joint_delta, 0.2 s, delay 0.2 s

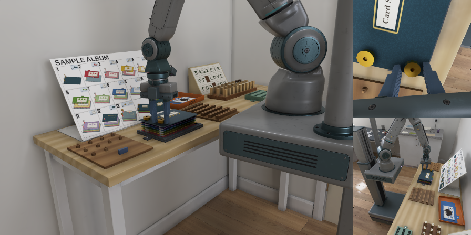R joints -37 31 -19 127 22 26 77, 428 143 66, 0 0 -100, -97 -24 0, 35. Torso joints 510. Base. Camera -169 797 338, 60 -74 -29, -78 -62 -4

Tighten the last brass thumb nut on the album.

R621485642502328483081500
